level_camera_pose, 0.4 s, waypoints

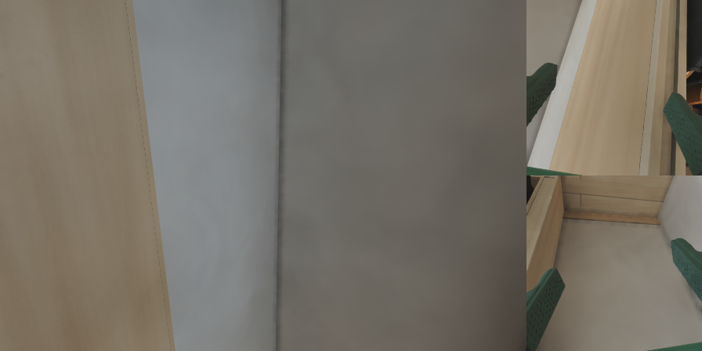R 281 518 72, 6 93 37, -99 0 17, 104. L -463 457 152, 14 74 65, -98 0 21, 104. Base. Head 10 14. Camera 1898, 0 25 97, 100 0 0
R570630268506593537401500517104 L384614288514574565402500521104 B500500500 E500500

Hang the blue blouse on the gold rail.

B492372482
